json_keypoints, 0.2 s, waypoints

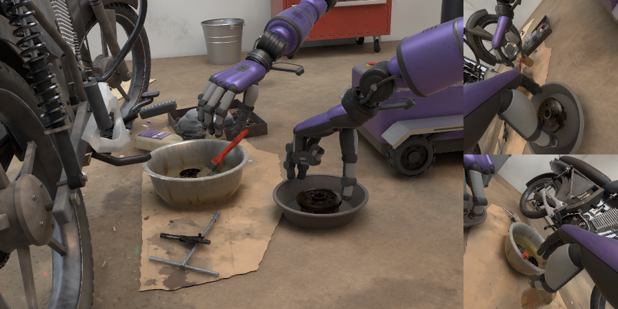R 828 91 151, 34 15 -93, 65 68 34, 72, tips 26 33 218, 36 131 219, 7 131 219, -22 134 213, -48 135 191. L 600 408 89, 18 12 -98, -54 84 0, 156, tips 26 6 217, 41 -170 219, 12 -182 218, -17 -70 115, -37 -68 104. Camera 928 1676 701, -6 -93 -37, -99 9 -6
{"right": {"points": [787.8, 72.9, 262.2, 798.4, 59.3, 134.8, 858.5, 121.9, 166.6], "thumb": [26.1, 32.8, 217.6], "index": [36.5, 131.4, 219.3], "middle": [7.0, 131.4, 219.1], "ring": [-21.5, 133.8, 212.7], "little": [-48.4, 135.3, 191.2]}, "left": {"points": [578.0, 394.3, 206.6, 552.0, 482.3, 89.5, 647.2, 334.2, 89.4], "thumb": [25.8, 6.1, 217.4], "index": [41.4, -169.9, 219.3], "middle": [11.6, -182.4, 218.0], "ring": [-17.1, -69.9, 115.3], "little": [-37.0, -68.2, 103.9]}}

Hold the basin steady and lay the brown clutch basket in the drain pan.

{"right": {"points": [768.5, 61.2, 298.6, 777.5, 46.8, 171.0, 838.2, 110.1, 202.1], "thumb": [26.2, 32.2, 217.7], "index": [36.4, 131.6, 219.3], "middle": [7.1, 131.6, 219.0], "ring": [-21.5, 132.5, 212.8], "little": [-48.3, 135.5, 191.2]}, "left": {"points": [578.2, 392.6, 258.6, 553.1, 479.7, 142.1, 645.8, 334.9, 140.8], "thumb": [25.9, 6.0, 217.5], "index": [41.4, -170.1, 219.3], "middle": [10.6, -171.4, 219.0], "ring": [-17.2, -70.0, 115.7], "little": [-36.5, -68.3, 103.9]}}
